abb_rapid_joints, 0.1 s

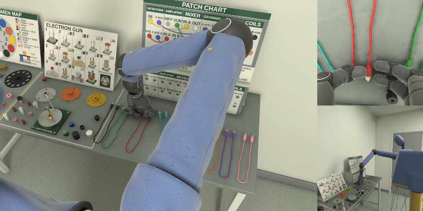R joints 101 12 -125 100 -60 -4 91, 765 -5 859, 16 -8 -98, 9 99 -7, 14, tips 0 -19 159, 15 17 160, -15 18 160. Torso joints 752. Base. Camera 24 -310 1843, 63 19 -75, 29 -96 0
MoveAbsJ [101.5,12.0,-125.0,99.6,-60.4,-4.2,90.6], vmax, fine, tool0;
g_MoveTo 13.8;
Set_thumb [0.0,-18.7,158.6];
Set_index [15.2,17.4,160.0];
Set_middle [-15.2,17.9,160.0];
Set_torso [751.8];
Set_base [0.0,0.0,0.0];

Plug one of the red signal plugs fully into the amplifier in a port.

MoveAbsJ [100.2,12.5,-123.5,99.1,-61.8,-5.2,89.9], vmax, fine, tool0;
g_MoveTo 13.7;
Set_thumb [0.0,-18.7,158.7];
Set_index [15.2,17.0,160.1];
Set_middle [-15.2,18.2,160.0];
Set_base [0.0,0.1,0.0];
